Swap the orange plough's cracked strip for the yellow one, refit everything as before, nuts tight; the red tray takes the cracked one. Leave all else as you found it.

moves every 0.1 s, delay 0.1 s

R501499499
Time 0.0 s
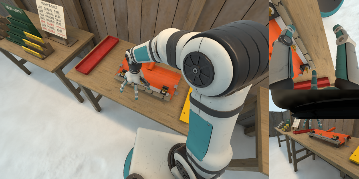C558 R499663358500600500402500520158t500410647i585472647m553573647r447573647l415472647e534537286

B500502499
B500507498
B501514496
B502521494
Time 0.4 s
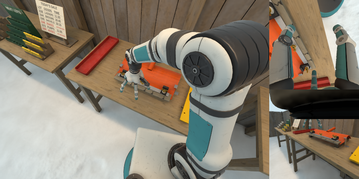C558 R498663358500600500402500520158t500410647i585472647m553573647r447573647l415472647e534538286

B502527491
B503533489
B503539488
B503544487
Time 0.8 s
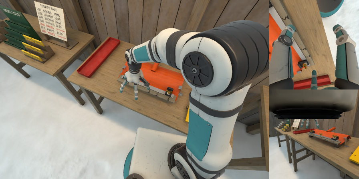C558 R498663358500600500402500520158t500410647i585472647m553573647r447573647l415472647e535538286

B504548485
B505553483
B505556482
B505559481
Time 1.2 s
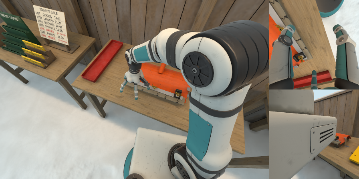C558 R498663358500600500402500520158t500410647i585472647m553573647r447573647l415472647e536538285

B505561481
B505562481
B505563480
B506563480
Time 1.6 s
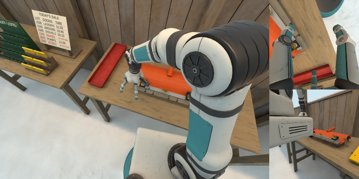C558 R499663358500600500402500520158t500410647i585472647m553573647r447573647l415472647e537537285

B506562481
B505560481
B504558481
B504555483
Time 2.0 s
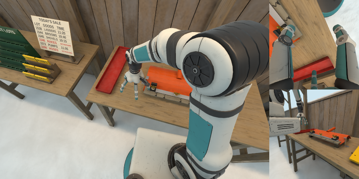C558 R499663358500600500402500520158t500410647i585472647m553573647r447573647l415472647e537537285

B505551484
B504547485
B503542487
B503537489
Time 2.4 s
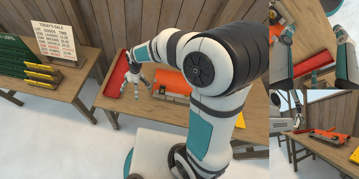C558 R499663358500600500402500520158t500410647i585472647m553573647r447573647l415472647e537537285

B503531490
B502525492
B501518494
B501511496
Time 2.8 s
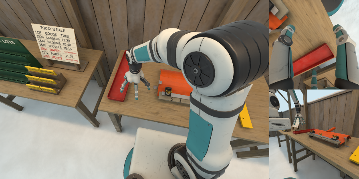C558 R499663358500600500402500520158t500410647i585472647m553573647r447573647l415472647e535537285

hold
hold
hold
hold
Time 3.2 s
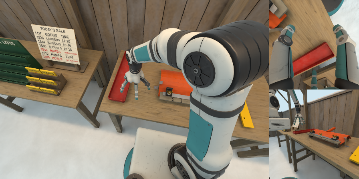C558 R499663358500600500402500520158t500410647i585472647m553573647r447573647l415472647e534537286

hold
R508499498500506500500t500503500i497501500m498498500r502498500l503501500
R519500497500514500500t500506500i494502500m496495500r504495500l506502500
R532500496500525500500t500509500i491503500m494492500r506492500l509503500
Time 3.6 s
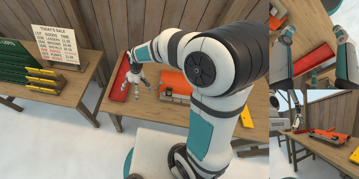C558 R501663358500600500404500526158t500412647i584473647m552571647r448571647l416473647e535537285

R543500495500534500500t500511500i490503500m494491500r506491500l510503500
R550501494500539500500t500509500i490503500m494491500r506491500l510503500
R552502494501541500500t500507500i490503500m494491500r506491500l510503500
R552502494500542499500t500505500i490503500m494491500r506491500l510503500
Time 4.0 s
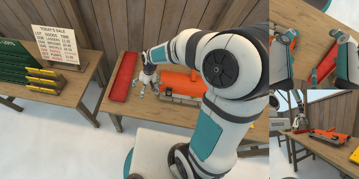C558 R520664356499600500430500571135t500424647i572476647m544561647r456561647l428476647e541535282

R552501494500542499500t500505500i490504500m494491500r506491500l510504500
R552501494500542499500t500506500i490504500m493491500r507491500l510504500
R552501494500542500500t500507500i490504500m493491500r507491500l510504500
R552502494500542500500t500508500i489503500m493491500r507491500l511503500
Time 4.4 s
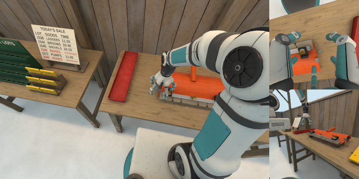C558 R543665354500600500488500599114t500431647i560481647m537550647r463550647l440481647e548533279

R552502494500542499500t500509500i489503500m493491500r507491500l511503500
R552501494500542499500t500509500i489503500m493491500r507491500l511503500
R553501494500542499500t500509500i489503500m494492500r506492500l511503500
R553502494500542499500t500509500i495502500m497496500r503496500l505502500
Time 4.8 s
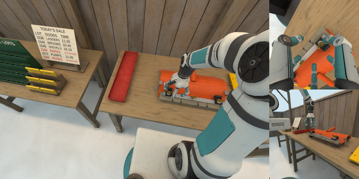C558 R566666352499600500550500586089t500441647i548484647m529540647r471540647l452484647e554533278

R552502494500541499500t500509500i495502500m498497500r502497500l505502500
R552501494500541499500t500510500
R552501494500542499500t500503499i493502498m496494498r504494498l507502498
R552502494500542499500t500509498i486505496m491487496r509487496l514505496
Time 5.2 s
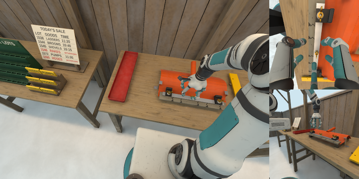C558 R589667349500600500592500539076t500453647i542486647m526537647r474537647l458486647e560534280

R552502494500542500500t500503500i501500500m500499500r500499500l499500500
R552501494500542500500m503503501r498503501
R552501494500542499500r495507502
R551502494500542499500
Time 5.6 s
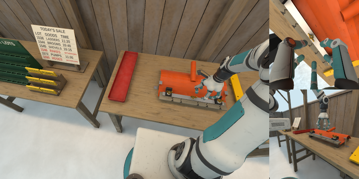C558 R611668347499600500597501475068t500456647i540487646m524533646r476533646l460487646e569537283

R551502494500542499500m501502500
R550501495500540499500
R545501495500537499500
R533501495500528499500
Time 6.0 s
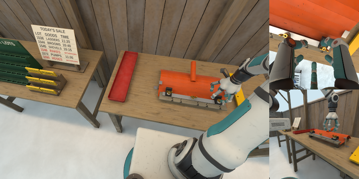C558 R634669345499600500564500423072t500456647i542487647m526536646r474536647l458487647e580542286

R521500497500517499500
R509499498500508499500
R502499499
hold
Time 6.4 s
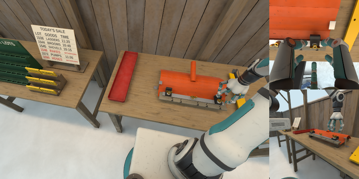C558 R642670344500600500544500410072t500456647i542487647m526536646r474536647l458487647e585544287

R500499499500500500500
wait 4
R499499499
hold
R499498499
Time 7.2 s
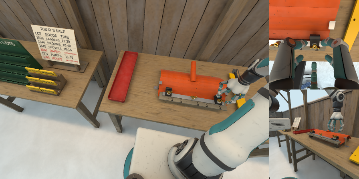C558 R642670344500600500544500410072t500456647i542487647m526536646r474536647l458487647e585544287

hold
hold
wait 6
R503504490
R507508481
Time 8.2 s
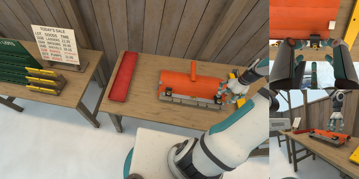C558 R642669344500600500544500410072t500456647i542487647m526536646r474536647l458487647e585544287

R510511474
R511514470
R511517471
R509518477
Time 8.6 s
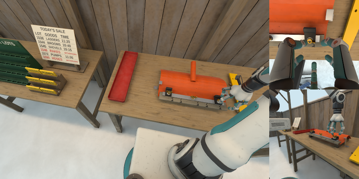C558 R646675334500600500544500410072t500456647i542487647m526536646r474536647l458487647e587544284

R505518487
R502515495
R505509500
R509502503
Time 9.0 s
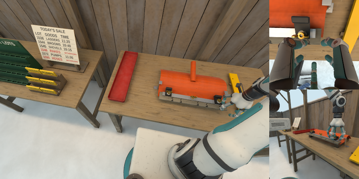C558 R649683327500600500544500410072t500456647i542487647m526536646r474536647l458487647e592547284

R509499509
R507498515
R501499518
R493500517t500497500
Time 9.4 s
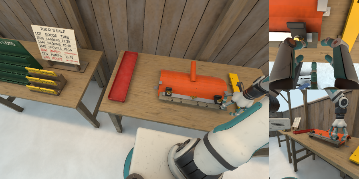C558 R652683331500600500544500410071t500458647i542487647m526536646r474536647l458487647e594550287

R487499513
R483499507t500496500
R482499499t500496500
R483499493t500496501
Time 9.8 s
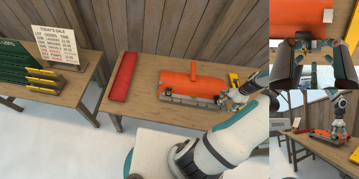C558 R648683337500600500544500410072t500457646i542487647m526536646r474536647l458487647e592550289

R487499488
R491499485
R497499483
R502499483t500503499
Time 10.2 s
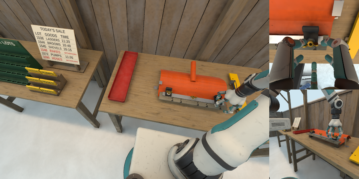C558 R643683333500600500544500410075t500452647i542487647m526536646r474536647l458487647e590547287

R508499485
R513499488t500506499
R517499494t500507499
R519499501t500508499
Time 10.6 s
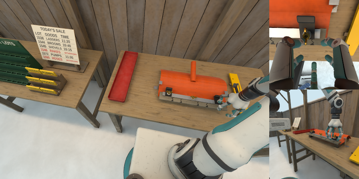C558 R646683327500600500544500410076t500451647i542487647m526536646r474536647l458487647e591546284

R517499509t500507499
R512499515
R504499518
R497499518t500498500
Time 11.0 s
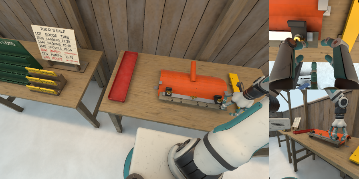C558 R652683331500600500544500410069t500461646i542487647m526536646r474536647l458487647e594549287

R489499514t500496501
R484499508t500495501
R482499501t500493501
R483499495t500494501
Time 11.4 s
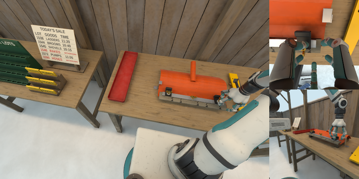C558 R649683337500600500544500410069t500461646i542487647m526536646r474536647l458487647e592550289

R485499489t500495501
R489499485
R495500483
R501500482
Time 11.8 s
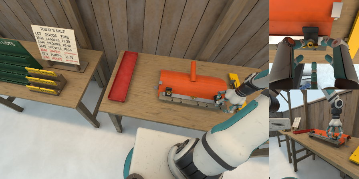C558 R643683333500600500544500410075t500452647i542487647m526536646r474536647l458487647e589546286

R506499484t500503500
R511499486t500505499
R516499492500500500500t500506499
R519499498t500508499
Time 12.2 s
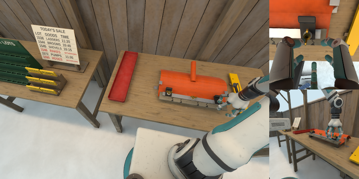C558 R645683328500600500544500410076t500450648i542487647m526536646r474536647l458487647e590546284

R518499506t500507499
R514499513t500505499
R506499518
R499499519t500499500
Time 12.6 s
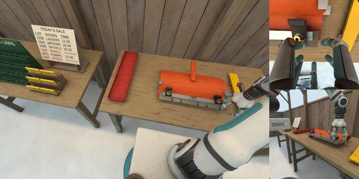C558 R652683330500600500544500410070t500460646i542487647m526536646r474536647l458487647e594549286

R491500515t500497501
R485500510t500495501
R482499503t500494501
R482499496t500494501
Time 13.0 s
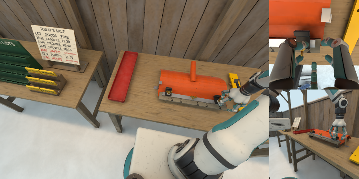C558 R649683337500600500544500410069t500461646i542487647m526536646r474536647l458487647e593550289

R485499490t500495501
R488499487
R493499484
R498499482
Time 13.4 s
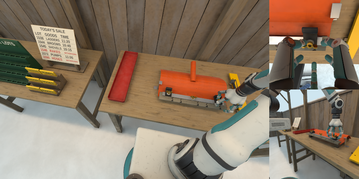C558 R643683334500600500544500410074t500453647i542487647m526536646r474536647l458487647e589547287

R505499483t500503500
R510500485
R515500490t500506499
R518499496t500507499
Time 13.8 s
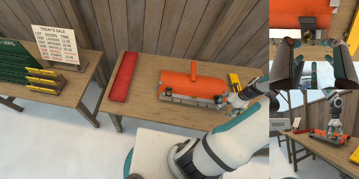C558 R645683328500600500544500410076t500450648i542487647m526536646r474536647l458487647e590546284

R518499504t500508498
R516499512
R509499517t500503499
R501499518
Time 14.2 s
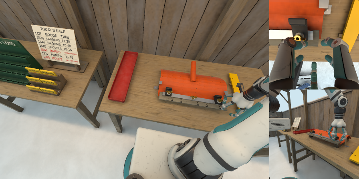C558 R652683331500600500544500410070t500460645i542487647m526536646r474536647l458487647e594549287

R492499516t500497501
R486499512t500495501
R483499505t500494502
R483499498t500493502
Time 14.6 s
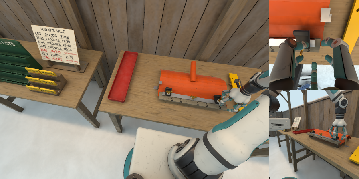C558 R649683337500600500544500410070t500460645i542487647m526536646r474536647l458487647e592549289

R485500493
R489500491t500496501
R493499493
R497499496
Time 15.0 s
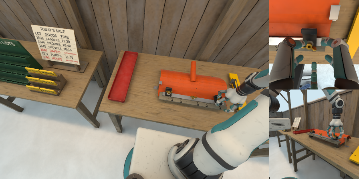C558 R644683335500600500544500410074t500454647i542487647m526536646r474536647l458487647e590547288

Rt500501499
Rt500502499
Ri498500500m499499500r501498500l502500500
R498499501t500501499i495501500m497496500r503496500l505501500
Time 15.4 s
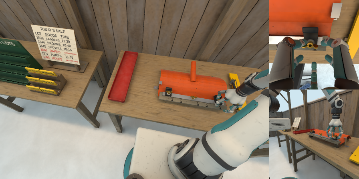C558 R644683335500600500544500410075t500453647i542487647m526536646r474536647l458487647e590547287

R498499504i491503500m495493500r505493500l508503500
R498500506i489503500m494491500r507491500l510504500
R498500506i489504500m493491500r507490500l511504500
R498500506i493502500m493491500r507491500l511503500
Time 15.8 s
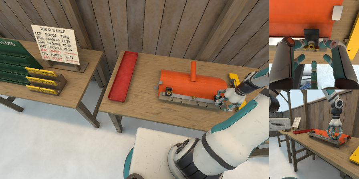C558 R643683337500600500544500410065t500454646i535489647m522530647r478530647l465489647e590548288

R498500505t500505499i496501498m498497498r502497498l504501498
R498501504t500511498i490503495m495493496r505493495l509503495
R498501504t500516496i484505492m492489492r508489492l514504492
R498500503t500498502i502500502m501502502r499501502l499499502
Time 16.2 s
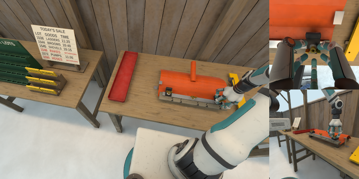C558 R642683339500600500544500410045t500461645i524492644m516521644r485520644l476492644e590549290

R499500502t500496503m501502504r498502504l497499504
R499500500500499500500t500497503m503504505r497504505l496499505
Rt500504500m499499501r501499501l501501501
Rt500506499i502499500m497496500r503497500l504502500
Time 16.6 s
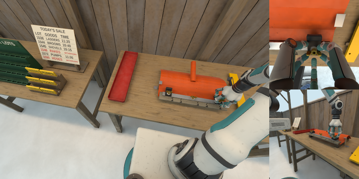C558 R642684340500600500544500410046t500460647i527492647m515522646r485520646l476492646e590549291

Rt500506500m497496500r503496500l505502500
Rt500505500m498496500
Rt500504500m497496500r503496500l505501500
Rt500505500m497496500r503496500l505501500
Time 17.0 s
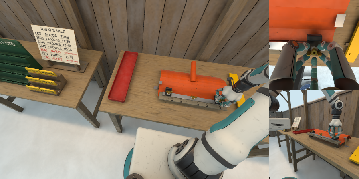C558 R642684340500600500545500411035t500467647i529491647m513518647r488517647l480494647e590549291

Rt500505500m497496500r503496500l505501500
Rt500505500m497496500r503496500l505502500
Rt500505500m497496500r503496500l505502500
Rt500505500m497496500r503496500l505502500
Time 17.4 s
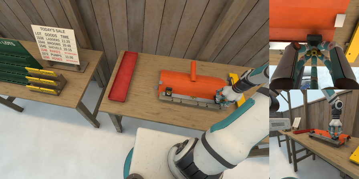C558 R642684340500600500545500411024t500473647i529491647m510513647r491513647l486495647e590549291

Rt500505500m497495500r503495500l506502500
Rt500505500m497495500r503495500l504501500
Rt500505500m496495499r504495499l501500499
Rt500500499m499499499r505493501
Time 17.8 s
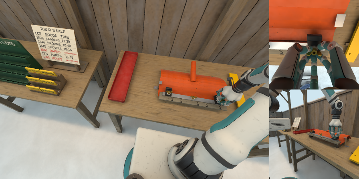C558 R642684340500600500545500411014t500478647i529491647m507509648r493509648l489496648e590549291

Rt500505498i494502498m494493495r506492496l510504495
Rt500509495i488504495m491489491r508489490l516506491
R500499500500497500500t500510495i487504494m490487490r509488487l517506490
R501499500500479500500t500510495m489487490l517506490
